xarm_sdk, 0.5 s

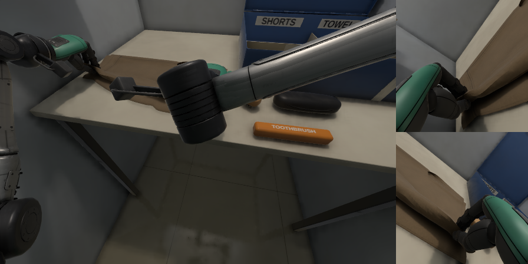R 585 -18 42, 43 -9 -90, 88 -20 44, 0, tips 17 37 125, 21 53 126, 8 50 126, -12 47 122, -28 49 109. L 768 344 36, 52 9 -85, -81 38 -45, 1, tips 15 -36 125, 22 -52 126, 4 -52 126, -13 -48 122, -28 -49 109. Base. Head 0 22. Camera 290 0 264, 65 0 -76, 0 -100 0
right.set_servo_cartesian([585.2, -18.4, 41.7, 154.1, -0.2, 77.6])
right.set_gripper_position(2)
right.move_thumb(16.9, 36.5, 124.6)
right.move_index(21.3, 53.0, 126.2)
right.move_middle(8.3, 50.4, 126.4)
right.move_ring(-12.4, 47.0, 122.0)
right.move_little(-27.9, 48.7, 109.2)
left.set_servo_cartesian([767.5, 343.9, 36.3, -152.1, 15.6, -107.2])
left.set_gripper_position(10)
left.move_thumb(15.1, -35.8, 124.7)
left.move_index(22.1, -51.8, 126.1)
left.move_middle(4.3, -51.9, 126.0)
left.move_ring(-12.6, -48.0, 122.3)
left.move_little(-27.7, -49.1, 109.2)
base.move(0.0, 0.0, 0.0)
head.move(0.1, 22.1)

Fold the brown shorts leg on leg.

right.set_servo_cartesian([567.4, -15.1, 35.4, 150.7, -0.3, 77.9])
right.set_gripper_position(0)
right.move_thumb(19.6, 72.6, 105.9)
right.move_index(19.2, 31.7, 115.9)
right.move_middle(5.3, 38.6, 119.9)
right.move_ring(-12.4, 47.3, 122.0)
right.move_little(-27.7, 49.5, 109.2)
left.set_servo_cartesian([755.5, 348.3, 34.5, -148.3, 14.1, -108.1])
left.set_gripper_position(0)
left.move_thumb(19.4, -73.1, 106.0)
left.move_index(18.2, -28.5, 115.0)
left.move_middle(5.0, -41.5, 120.6)
left.move_ring(-12.4, -47.9, 121.9)
left.move_little(-27.5, -49.4, 109.2)
base.move(0.1, 0.0, 0.0)
